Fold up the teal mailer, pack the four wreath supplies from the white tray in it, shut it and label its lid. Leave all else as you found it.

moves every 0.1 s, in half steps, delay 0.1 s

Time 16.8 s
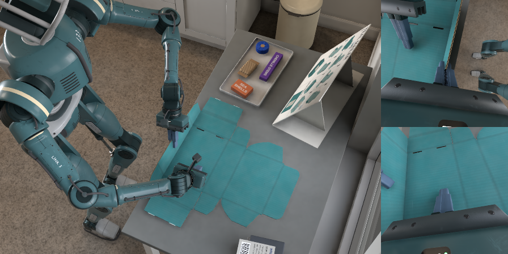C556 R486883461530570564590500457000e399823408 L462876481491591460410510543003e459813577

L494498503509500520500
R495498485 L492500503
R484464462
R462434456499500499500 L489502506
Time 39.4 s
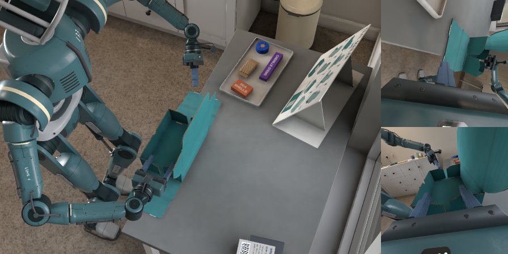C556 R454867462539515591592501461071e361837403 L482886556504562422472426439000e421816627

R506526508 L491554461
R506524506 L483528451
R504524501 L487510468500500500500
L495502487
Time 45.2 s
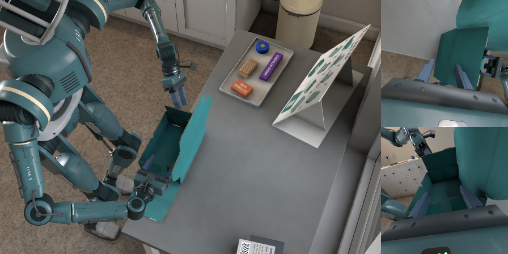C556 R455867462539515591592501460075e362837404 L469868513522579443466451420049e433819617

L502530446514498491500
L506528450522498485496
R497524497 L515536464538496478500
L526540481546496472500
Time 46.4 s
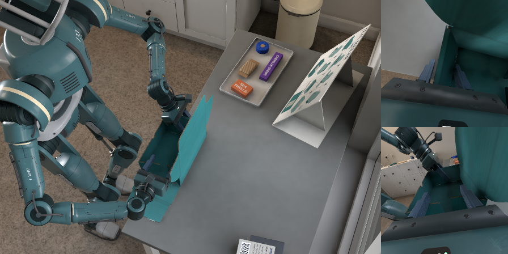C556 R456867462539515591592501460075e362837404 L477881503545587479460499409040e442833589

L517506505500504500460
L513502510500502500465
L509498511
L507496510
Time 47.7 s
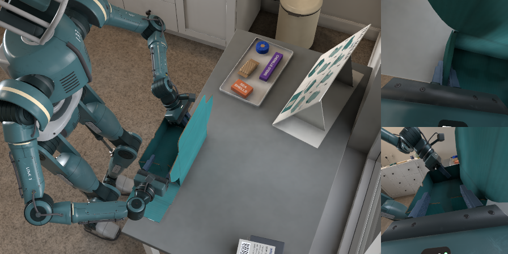C556 R456867462539515591592501460075e362837404 L480883505546586479459500409010e442832590

L503524497499500501508
L503524497
L501522499
L501522499
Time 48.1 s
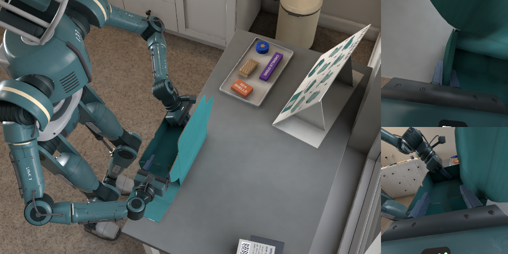C556 R456867462539515591592501460074e362837404 L480884505546586479459500409010e442833590

hold
hold
R490514485499500501500 L501516499499500501490
R484502468499500501460 L501514499
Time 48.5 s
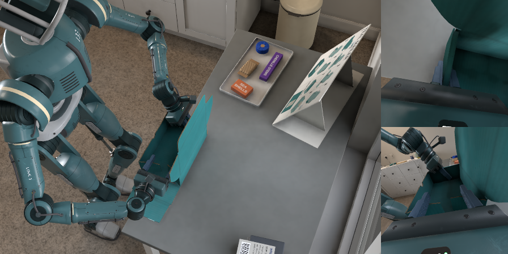C556 R455867461539515591592501460074e361837403 L480884505546586479459500409010e442833590

R472480443494500503460 L501510499
R462458422486500506460 L501506499
R451464406471502513460 L501504499499500499500
R446484401458502518460 L501500499
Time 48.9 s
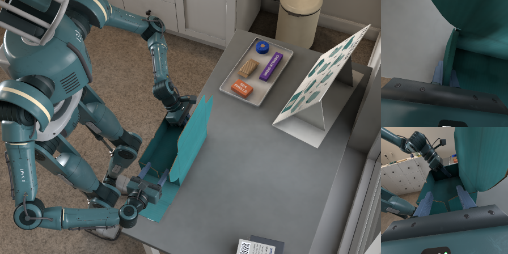C556 R448861447539523589591501459050e352825393 L480884505546587479459500409009e442833590

R444506399464502515460e458410451 L507500501496500502500
R443522401478502509464e463432470 L513500504490500504500
R441534405490500504500 L514500505487500505500
R446544412 L514498505487500505500
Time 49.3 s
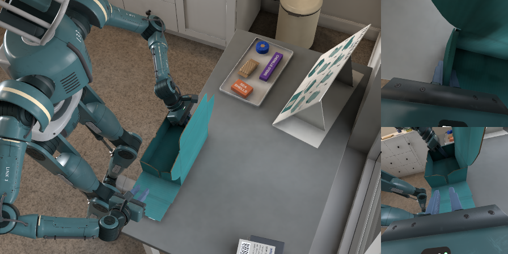C556 R436863425538546580590500457014e343810385 L482884505544586476459496409009e442832592

R465570444 L517498505490500504500
R488588480 L516500504490502504500
R509574522 L514500505489502506500
R524542550 L514498505489500506500
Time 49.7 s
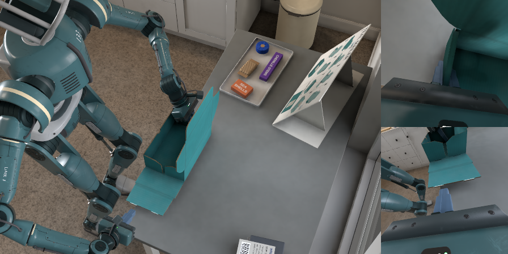C556 R430879417538546580591500458000e345818389 L485884507540586468458486410009e441830596

R531516566 L509498503
R531504563 L501500501497500500500
R518500539 L500500500
hold
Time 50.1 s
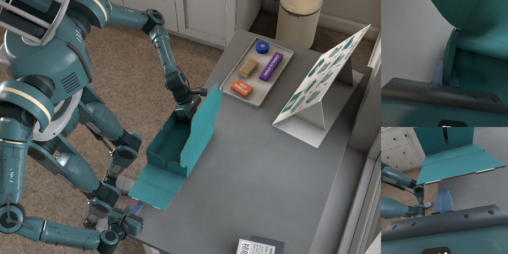C556 R436881430537547580591500458000e348822391 L487884507539585465459483411009e441830597

R501500501
hold
R500500500
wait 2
L497498500
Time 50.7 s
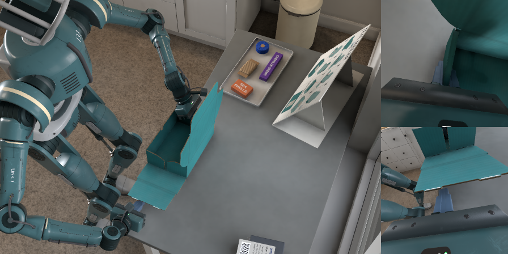C556 R436881430537547580591500458000e348822391 L487884507540585466459483411009e441830597

hold
hold
hold
R502492504484492490500
R504482507470482479500
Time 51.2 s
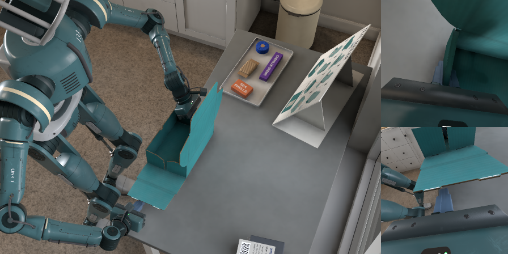C556 R436881430537548580591499458000e347821391 L486884507540585466459483411009e441830597

R507476510466478475500 L499502499504500498500e507496493
R504476510466476475540 L499504499510500496500
R502472516461474471540 L500502497514500494500
R502466518458472468540 L499502499514498494500
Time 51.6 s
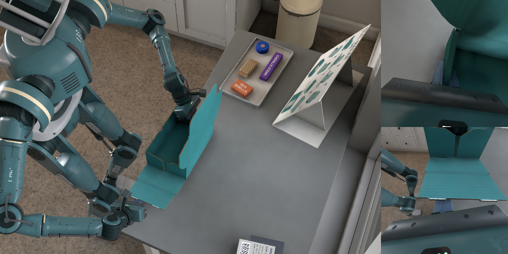C556 R437875432534563570593469482009e347815387 L486884507542586471458490410009e442830595

R500462520456470468540 L499502499514498491500
R502464521454470467532 L500502500514498491500
R505470521455470466500 L501502501510500496500
R508474521456470468500 L501502501
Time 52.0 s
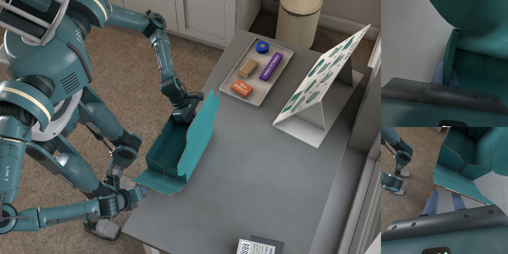C556 R437869436537575556585449512041e347809385 L486884506545586477458498409009e443831591

R512476522456470468500
R513478524457470467500
R515480525457470467500
R519482526454470467500
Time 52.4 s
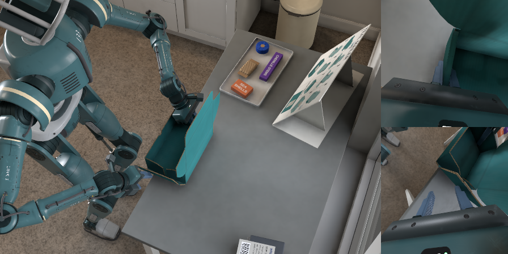C556 R440863442546581536561441553050e349810385 L486884507545586478457499410009e443830592

R523484528454470467500
R525488529458472468500
R526508531474484481500e532536519
R529528536
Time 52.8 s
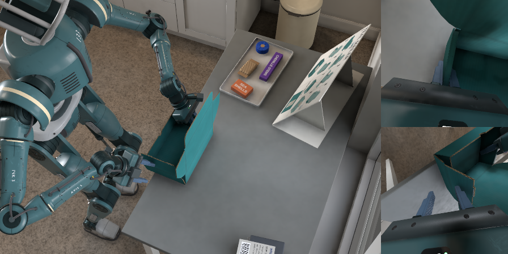C556 R445862448558579523538450578050e355818388 L486884507546587479458500409009e443830591

R533534538497500500500
R536532537493502502500
R539530532485502505500
R542528526476502508495 L497500494
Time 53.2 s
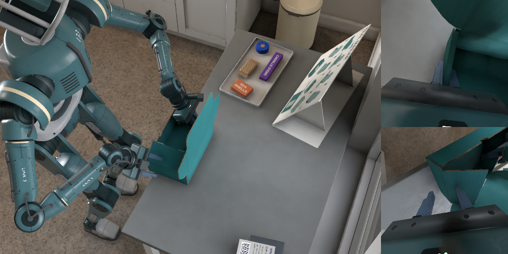C556 R452868456557580518538455581050e365828396 L487884507546587480460501409009e443830591

R536536512459504514500
R530542495448504517500
R527542484449504515500
R525542480456504514500
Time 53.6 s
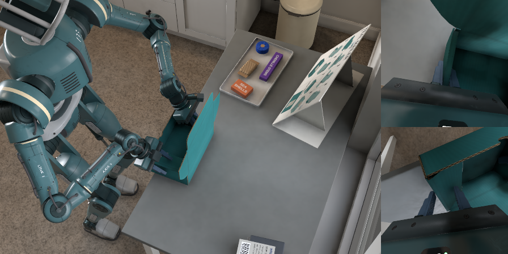C556 R459876457549587489542488590045e382835407 L486884507546587480459500409009e444831590

R517528486473502508500
hold
R498502496499500501500
hold
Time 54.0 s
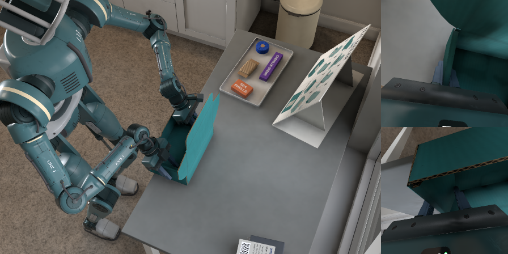C556 R461879455545587479543500590045e386836411 L486884506546587480459500409009e444831590

hold
hold
R501506493500500500460
R501512487500498500460
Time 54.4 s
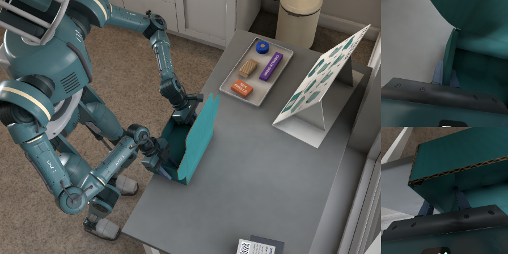C556 R461879455545587479542500591044e385835411 L486884506546587479459500409009e444831591

R497510483500498500461e494492486
R494502483
R495500485
R495500487496502502500
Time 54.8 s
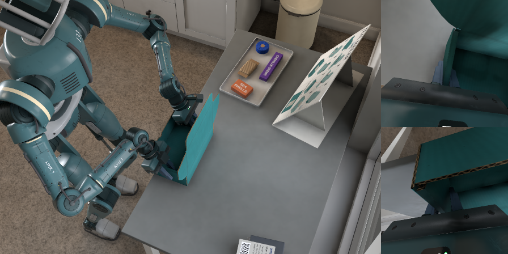C556 R461880452546587481541498591014e384834408 L486884506546587480459500409009e444831590

R496500493
R500498497
R500498497
R500498497
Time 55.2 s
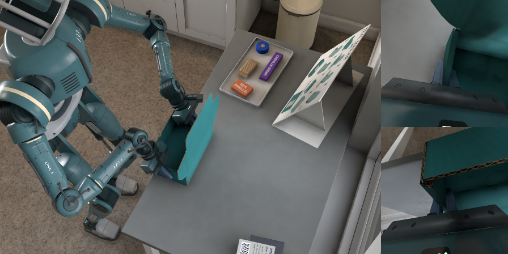C556 R460879452545587478542501591009e384834408 L486884506546587479459500409009e444831590

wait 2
R503506497500500500508
R504514496
R503520494
R503524494
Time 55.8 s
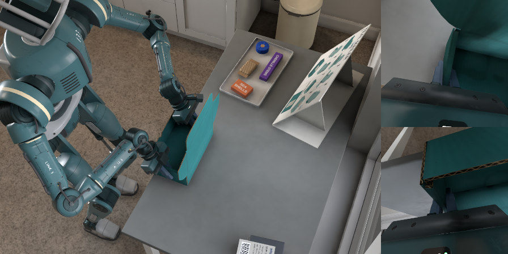C556 R461880452546586479541500591010e384834408 L486884506546587480459500409009e444831590

R503526494501502501508
R501524496
R500520494
R500518494
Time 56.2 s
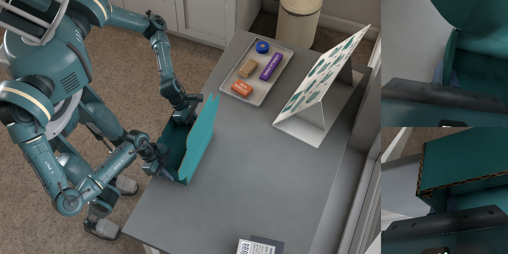C556 R461883452546586479542500591010e384835409 L486884506546587480459500409009e444831590

R500518494
hold
hold
R507508490 L506500494499500499500
R514502483500500500500 L514498486
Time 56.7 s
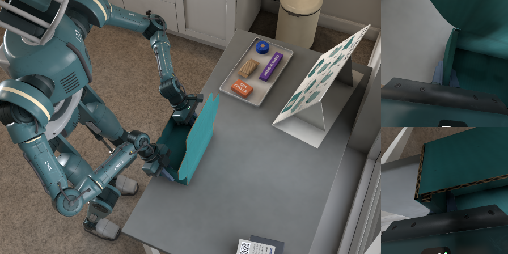C556 R462883451545587479542500591010e384835409 L486884506546587480459501409009e444831590

R526500470 L525498471499498499500
R536500460500498500500 L533498463
R540500455 L536498460497498500500
R540500455 L537498458499498501500
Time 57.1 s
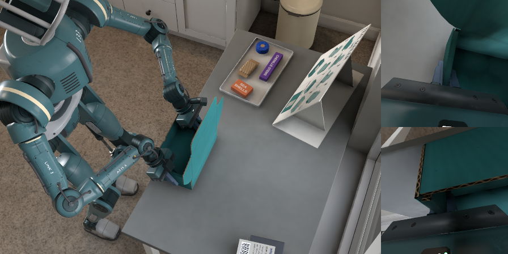C556 R469883444545587480540500592010e385832407 L492884499546586481461501408009e446832581

R540500455499500499500 L536496457499498501500
R537500458499498499500e513482493 L532496461
R522500474 L519496477497498500500
L508498491
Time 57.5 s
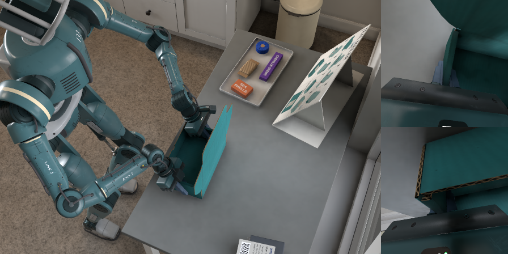C556 R476883436545587481539500592010e387829405 L498884491547587482462501407009e448831572

hold
L500498500499500501500
hold
B504504499
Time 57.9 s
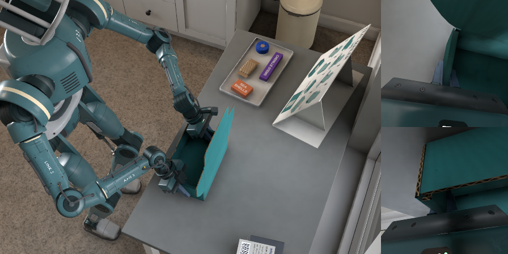C556 R476883436546587481539500592010e387829405 L499884491547586481462501408009e449831572

B510511497
R503502500 L501500501 B517519495
B522525493
B526530492
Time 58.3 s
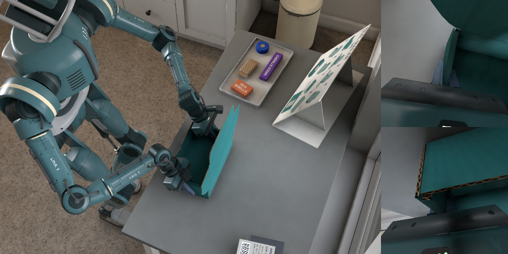C556 R483883439545587480540500592010e394829410 L507884494547586481461501408009e458831576

B528532491
B528531492
B526528492
B521523493
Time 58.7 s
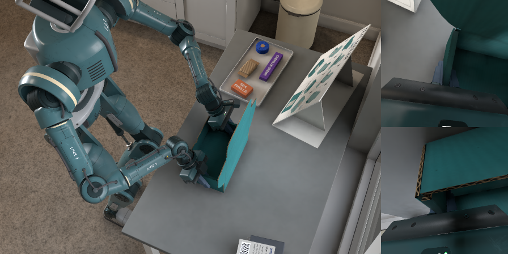C556 R497883445545587479542500591010e407829418 L522884500546586480458501409009e475831582

B515517495
B508509498
hold
hold
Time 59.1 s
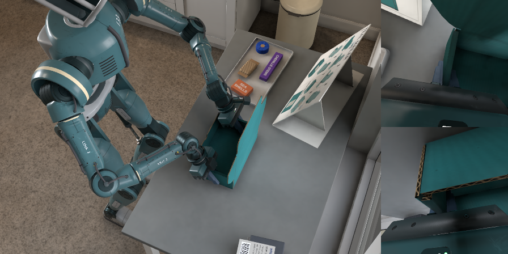C556 R502883447545587479543500590010e412829421 L527884501546586479457501410009e481831585

R499498499500500500521 L499498499500500500521 B500500500
hold
R500498503 L500500503
R499492504 L497492503
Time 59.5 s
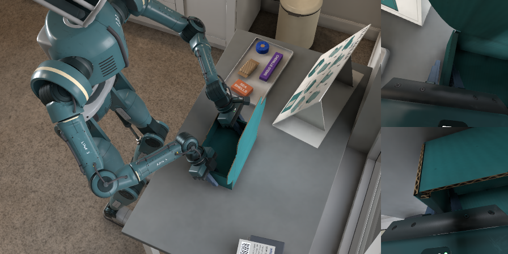C556 R501882447544587479543500590031e412829421 L527884502546586479457501410030e481831585

R493462504 L492462503
R490430504 L486432506
R486414506 L485416507
R486416503504502501500 L483418514500498500538
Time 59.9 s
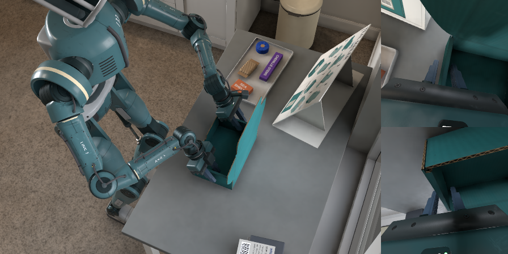C556 R499870448545587479543500590031e412826418 L525871503546586479458501409030e483828587

R487436493523510508500 L477432541501492501500
R487454485543520516500 L475452575502484504500e501484559
R488460480553524520500 L504476603499474507500e494484575
R490458482554526522500 L541494619499466507500e489484578
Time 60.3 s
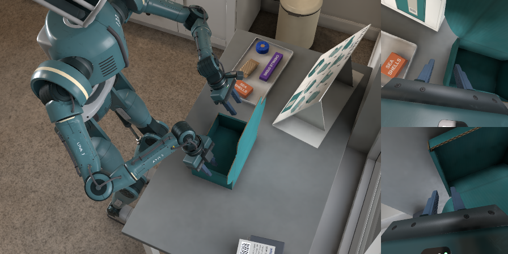C556 R496858446534594499555481581031e411822415 L522860517546587484468499405057e484824599

R488456480554526522500 L556504626500462508500e485482577
R487456482556524520500 L553508626499460510500e480480573
R490456482554524519500 L549510628499460510500e477478570
R491456483554526522500 L547514631500462508500e476478566
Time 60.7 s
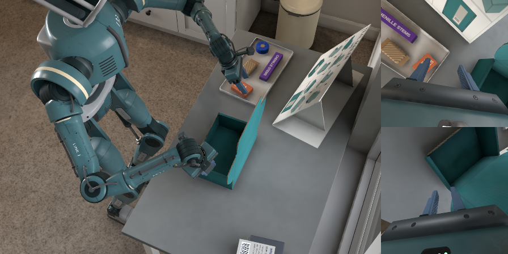C556 R494848442523592532573462557031e410819412 L534861545543590496497497400068e480820615

R500456486554526522500 L545516629500462508500e476478560
R508460491554526519500 L545516629499462507500e477478553
R518466495554524519500 L545514629499462507500e480478544
R528468497556524520500 L542514629500462508500e485478536
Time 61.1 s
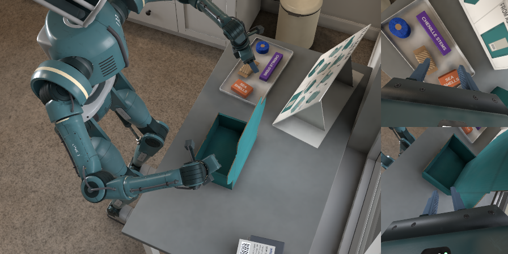C556 R495839440520575564587457524031e413819414 L543864573537593507526497403068e475815626

R535468498556526520500 L544514628500462508500e489480526
R535468498553526520500 L544516625499462507500e493482519
R534466496553526520500 L538524611499466507500e497490509
R535466495554526519500 L530528590500474506500
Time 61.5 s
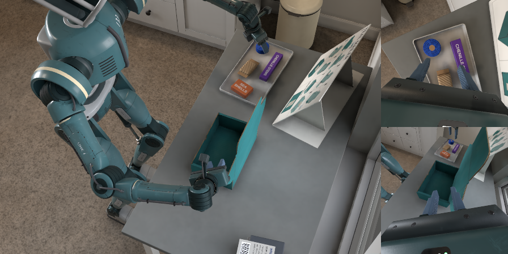C556 R503831439525547585594468490031e419819418 L552868600528595516552499414068e473811631

R537468494554526519500 L517520552500486503500
R537466494554526519500 L506506517
R537464491554526519500 L500500500501498499500
R534468491551524519500
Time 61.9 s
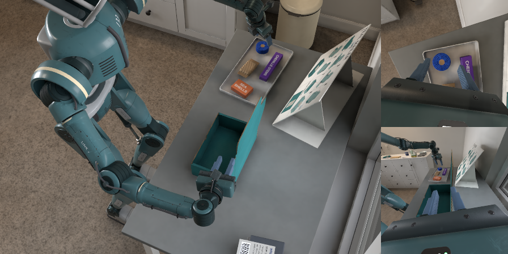C556 R511823437537514592593492463031e423821422 L554871607526595518557500418068e473812630

R521482492531514511500
hold
hold
R500500500500500500500
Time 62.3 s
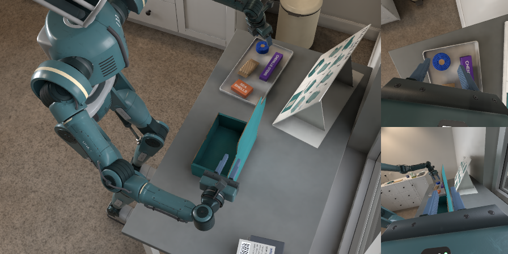C556 R514821436543503590590502457031e424822423 L554871607526595518557500418068e473812630

R500500500
L500504500
L502526504
L499548507500502500500
